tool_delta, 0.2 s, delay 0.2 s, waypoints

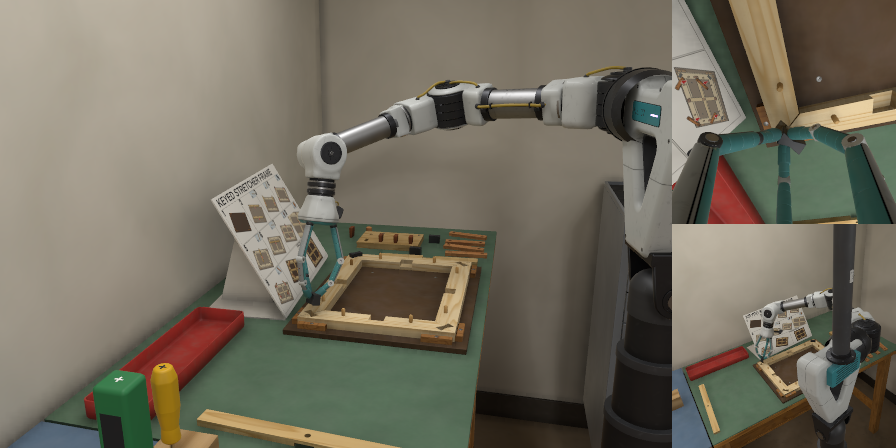R -62 483 1189, -12 96 -24, 52 -15 -84, 9, tips 0 -10 199, 10 6 199, -10 6 199. Base. Camera 556, -1 27 96, 100 2 0

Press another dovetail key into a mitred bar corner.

R498501514500499500491t500508498i488493495m514495495 B500500500
